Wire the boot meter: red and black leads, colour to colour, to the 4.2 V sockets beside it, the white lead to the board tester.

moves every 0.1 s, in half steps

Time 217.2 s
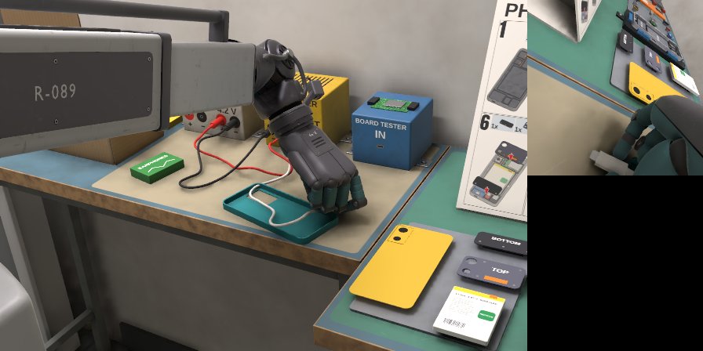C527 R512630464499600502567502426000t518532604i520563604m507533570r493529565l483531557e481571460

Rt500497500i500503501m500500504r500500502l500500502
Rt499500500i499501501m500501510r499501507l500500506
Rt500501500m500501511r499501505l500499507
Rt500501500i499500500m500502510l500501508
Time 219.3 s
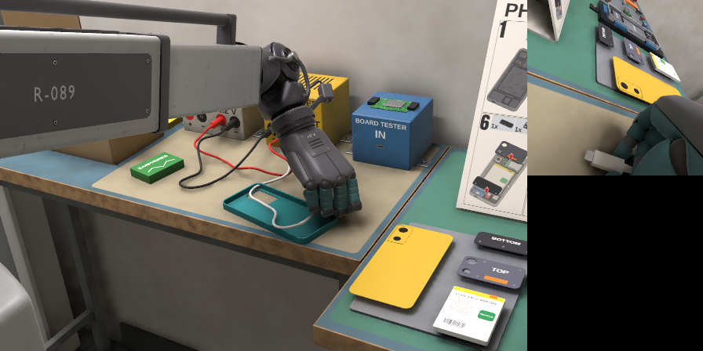C527 R512631463504600498554496416000t517535604i519559604m506536586r491531578l482533570e483573464

Rt501502498i501496498m500499499r500499498l501500499
Rt501506497i501493496m500498496r500499496l501499496
Rt501509496i502491495l502499496
Ri502491495m500498496r500499496l502499496
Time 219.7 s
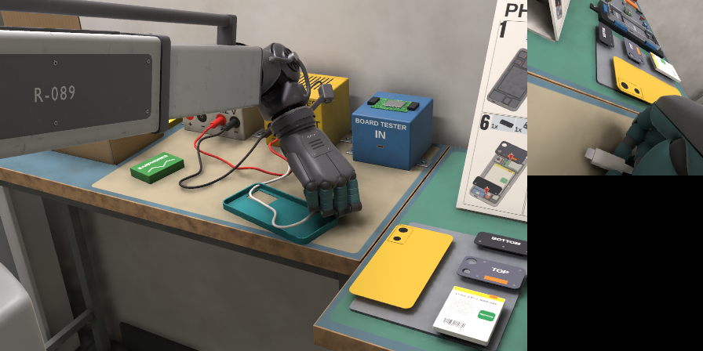C527 R512631463504600498554496416000t518536603i519557603m506535583r491531575l483532567e483574464

R502498500t501509496m500498496r500499496l502500496
R502494500i501492495m500499496r500499496l501499496
R502486502t501509496m501499496r500499496l501499496
R504476506t500507498i500494497m501499496r500499496l500499496
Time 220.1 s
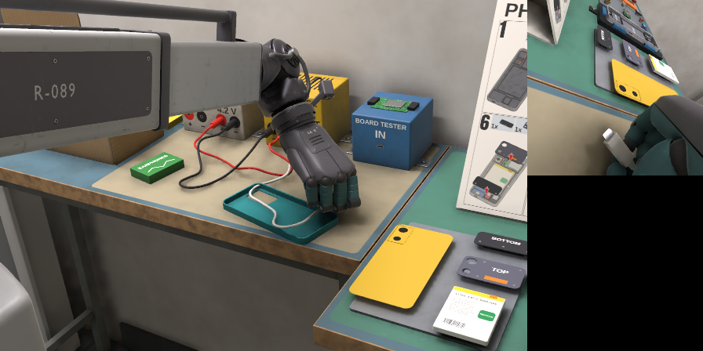C527 R513629464504600498554496416000t518541601i520552600m507533578r492529571l484530561e483572464

R506478506t500503499i501497499m500499496r500499496
R504488502t500502500i500498500m500499496r500499496l500500497
Rt500503499i500497499m500499496r500499496
Rm500500496r500500496
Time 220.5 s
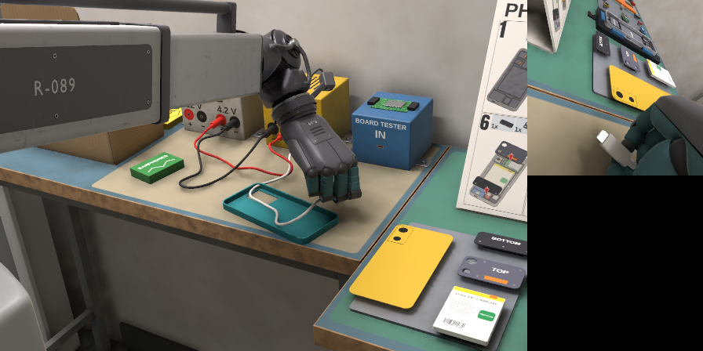C527 R513626464504600498554496416000t518541602i520552602m507532574r492528568l483530558e483570465

Rt501504498l500501499
Rt501505498i501496497m500501498r500500497
R498502498500498504500m500500498r500500497
R494504494499492514500i501495497
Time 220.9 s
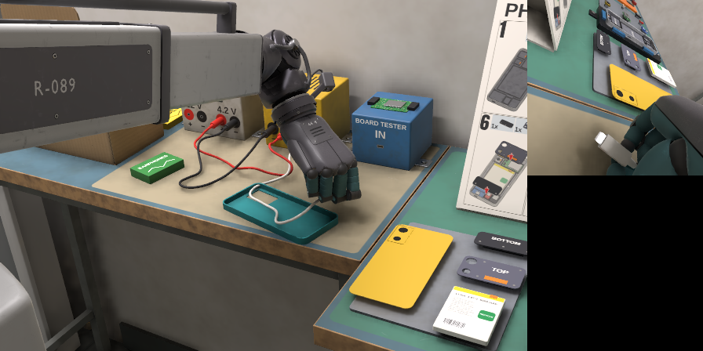C527 R513626464503600498554497416000t518542603i520552602m507532571r492528565l483531556e483570465

R489506489497486522500m500500499r500501498
R487508487497484524500
R489506489499486520500t501505497
R496502494499494512500t501506497
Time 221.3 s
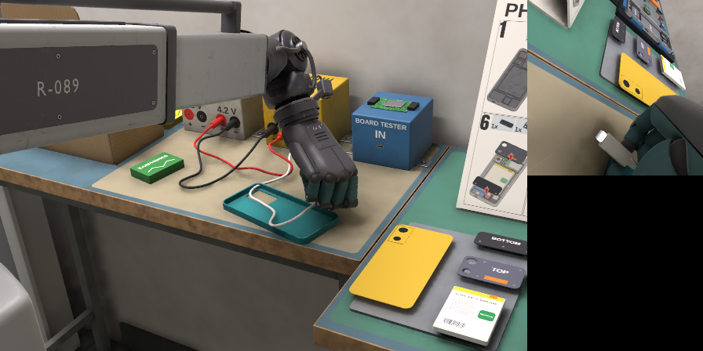C527 R509628462487599496563505422000t518542603i520552602m507532570r492529564l483531556e485569462

R500500498
hold
Ri501494496
Rt501505497i501495497m500500501r500500499l500500501
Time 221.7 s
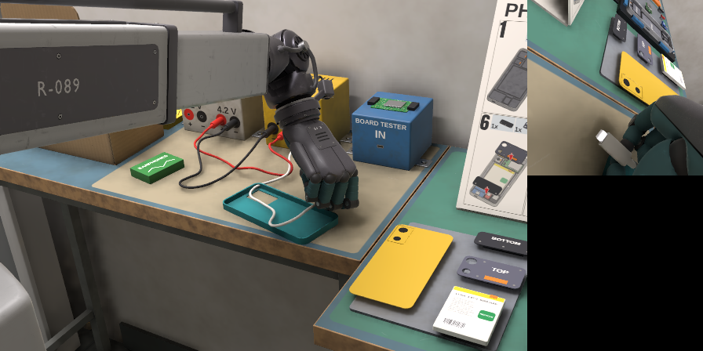C527 R509628461486599495563505422000t518542603i521552602m507532570r492529564l483531556e485569462

R500500502t501499501i500502500m500501506r500500503l501500505
R498500504t499491501i498510502m499502513r499501511l500500510
R496500506t499489500i498514503m499504511r499501508l500500508
Rt499489502i497512503m499503509r499501505
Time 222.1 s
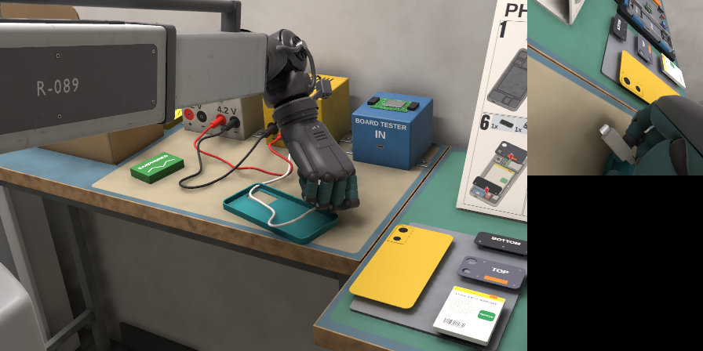C527 R508628462486599495563505422000t517533603i519562604m506535582r491530573l483531564e485569462

R498500504t500493502m500502506r500501503l500500502
Rt500497500i498505501r500501503l500501502
Ri499504501r500501503l500501502
Ri499504501r500501503l500501505
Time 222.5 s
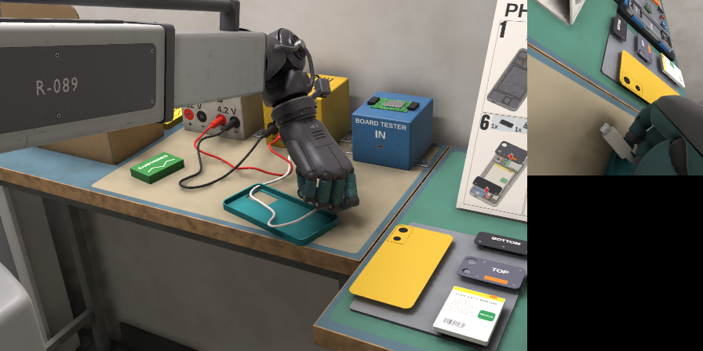C527 R508628463486599495563505422007t517529604i518566605m506536586r491531577l482532567e484569463

hold
Ri499503501
hold
Rr500500499
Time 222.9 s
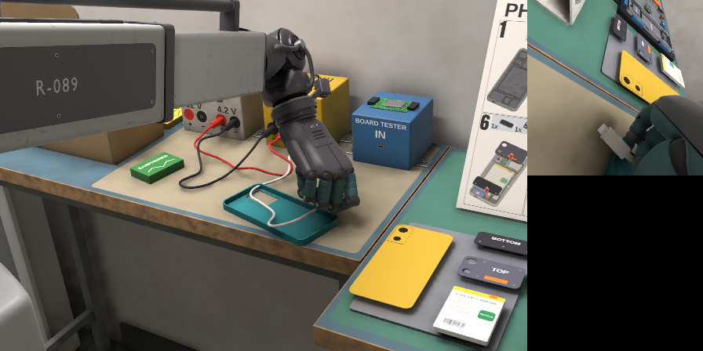C527 R508628463486599495563505422008t517529604i518568605m506536586r491531579l482532570e484568463

hold
hold
R500500502t500495500i499506501
R500500504t500492501i498511501
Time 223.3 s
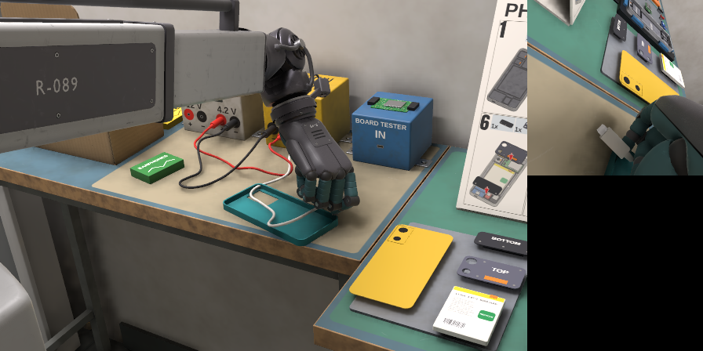C527 R508627463486599495563505422012t517527604i517570605m506536586r491532579l482532570e484568463

R498498504t499490503i497515501
R498500506i498514500
R498500506i499504500
R496500506i501497499
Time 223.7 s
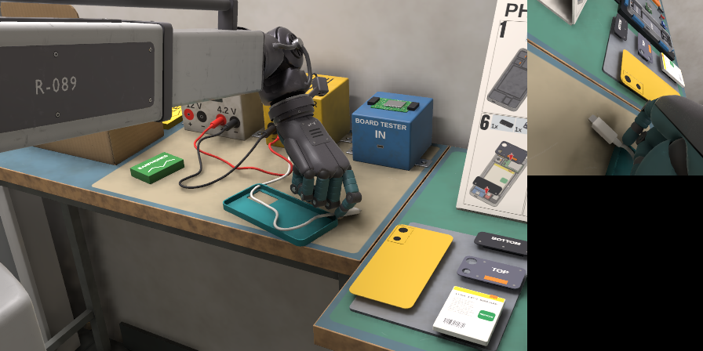C527 R507627464486599495563505422027t516519606i515584606m506536586r491532579l482532570e484568464

Ri501495500
R498500504
Ri500498500
hold
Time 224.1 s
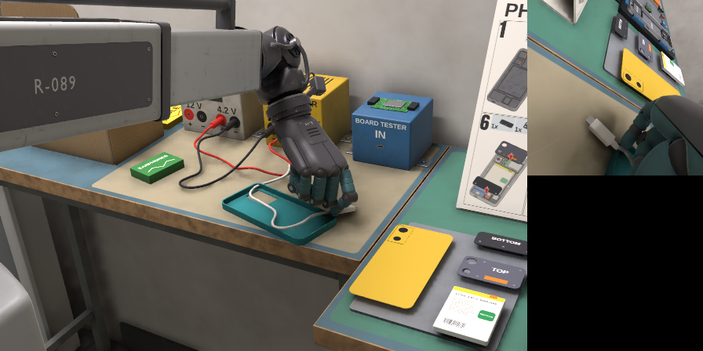C527 R507627465486599495563505422025t516518607i516579605m506536586r491532579l482532570e483568464

hold
hold
R506492498500506492500t500502499i500496500
R510484499503512486500t501505498i501493500
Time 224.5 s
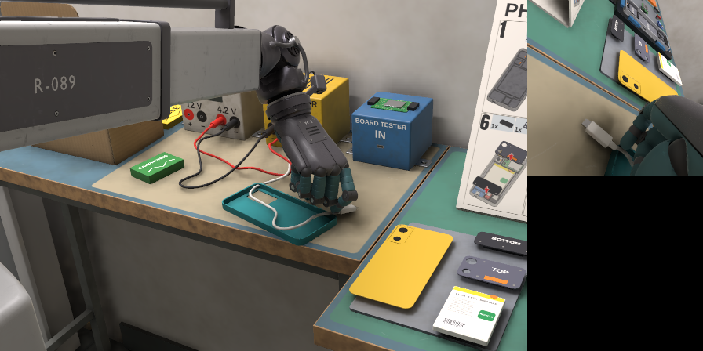C527 R507626464490599496561503420022t516519606i516577605m506536586r491532579l482532570e483568464

R516488495503514484500t501508498i501490500
R522498493503514484500t501509498i500495500
R526502493503512484500t501503499i501495500
R526504493503512486500i500497499
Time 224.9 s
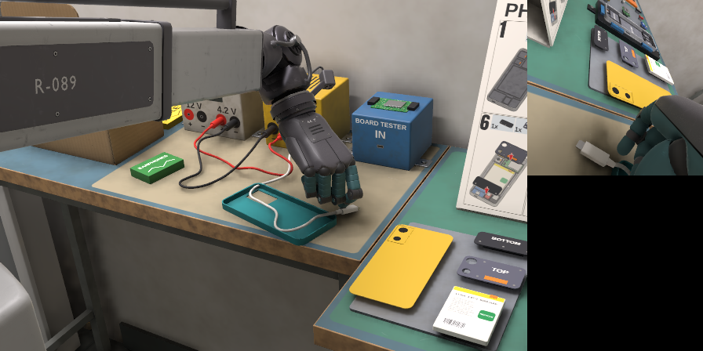C527 R512625463501600499553499415011t517527604i517569605m506536586r491532579l482532570e483568464

R522506493503510488500t501500500i500497500
R518510495503508490500t500502500i500498500
R510516497502506494500t500501499i501497499
R506518498500504496500t500507497i502491496m500499497r500499496l500500498
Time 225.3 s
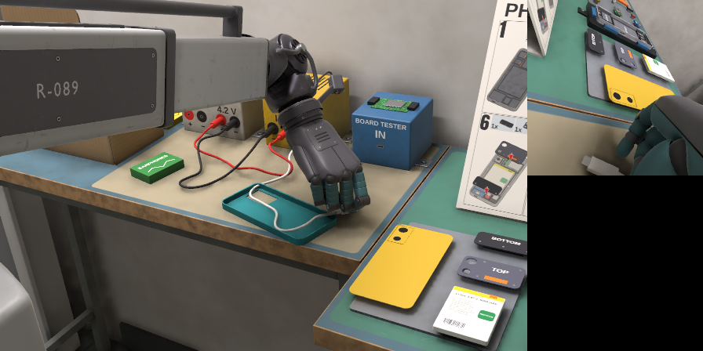C527 R515628462507600500548497412008t518528604i518566605m506536586r491532579l482532570e485571463

R502518500t500501500i500499500m500500501r500500499l500501501
R502516502i499502501m500500501
R502510502i499505502r500500501
Rl500500501
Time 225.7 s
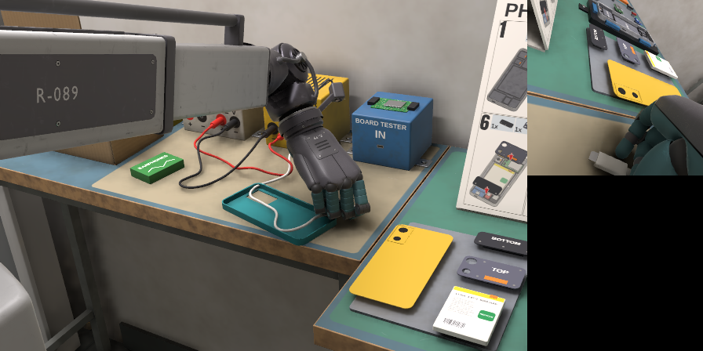C527 R516631462508600500547497412007t518529604i518566605m506536587r491532579l482532570e485574464

hold
hold
R502502500500496500500t500503501i500497500
R504502498500494500500t500504500i501495499
R504500498500496500500
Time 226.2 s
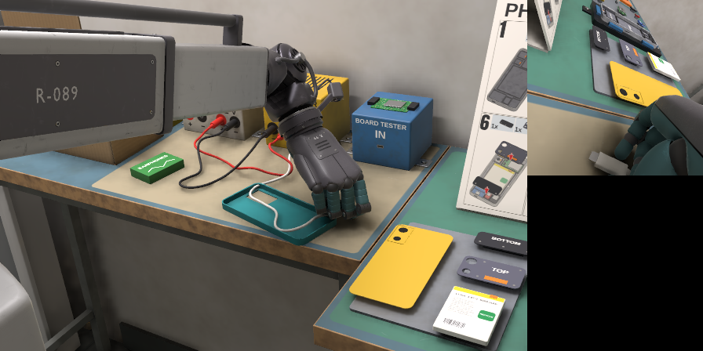C527 R516631462508600500550497413003t518532604i519563605m506536587r491531579l482532570e485573463

R504502500500498500500t500504500i501495499
R502502500i500496499
Ri500496499
Rt500499500i499500500
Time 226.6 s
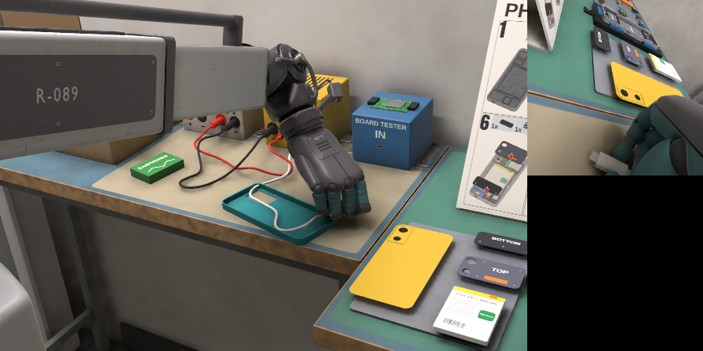C527 R516631462508600501550497414000t518534604i519559604m506536587r491531579l482532570e485574463

Rt500501499i501498499m500500499r500500498
Rt500504497i501495497m500498496r500499496l501499497
Rt500506497i501493496l502499496
Rt500504498i501495497m500498496r500499496
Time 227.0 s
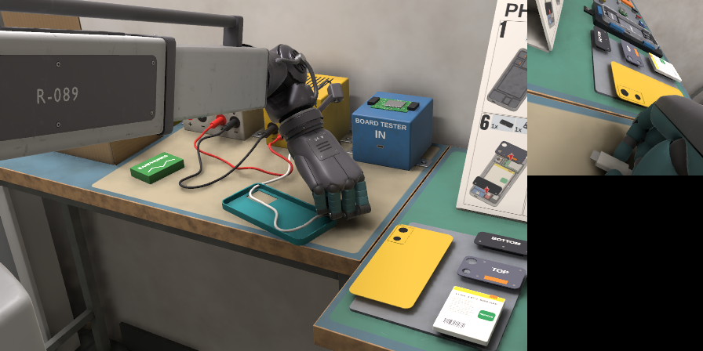C527 R516631462508600501550497414000t518535603i519558603m506535584r492531576l482531568e485574463

Rt500504499i501494498m500498496r500499496l502500496
R502498500t500503499i501495498m500498496r500499496l501499496
R502494500498498502500t500502499m500499496r500499496l501499496
R500490500494496502500t500501499i501496498m500499496r500499496l501500497
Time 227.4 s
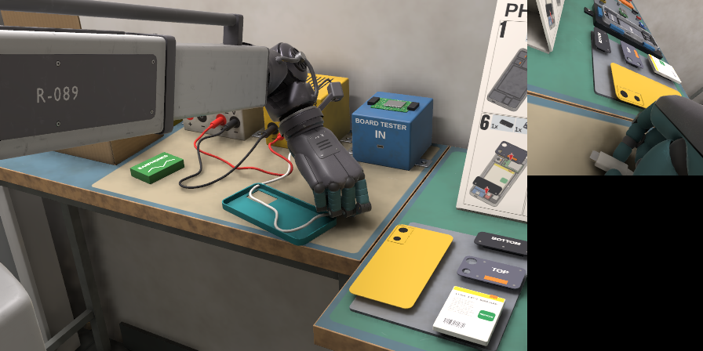C527 R516630462507600499551496414000t518536604i519559604m507533579r492529572l484530562e485573463

R488490499492494504500r500499496l500500498
R478494497492492504500m500500497r500500496l500501499
R484502497m500501498l500500501
R494506500t499500499m500501500
